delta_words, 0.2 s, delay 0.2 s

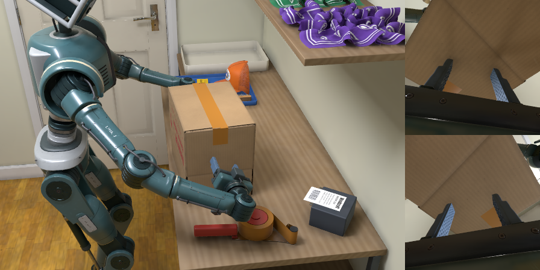R 56 854 1203, -20 0 98, -86 -49 -17, 70. L -33 866 1589, 21 -1 -98, 84 51 18, 70. Base. Camera 1828, -1 53 85, 100 1 0

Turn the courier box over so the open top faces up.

R left 8 down 4 away 36 tipaway 0 L right 3 down 1 near 14 tipaway 0 B500500500
